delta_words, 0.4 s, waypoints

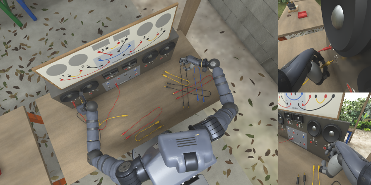R 305 1151 542, -57 81 -14, -62 -31 72, 11, tips 17 29 106, 18 65 108, 6 43 74, -10 40 66, -22 40 59. L -413 1249 285, -7 87 50, 86 -20 48, 1, tips 20 -35 106, 19 -56 108, 7 -46 62, -10 -43 55, -22 -42 50. Base. Camera 1355, 0 96 29, 100 0 0

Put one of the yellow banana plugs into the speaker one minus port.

R right 0 open 1t500500501i499500500m500500500r500500500l500500500 L left 5 away 9 tipaway 1 cw 1 close 1t501489494i502510494m500500500r500500500l500500500 B500500500
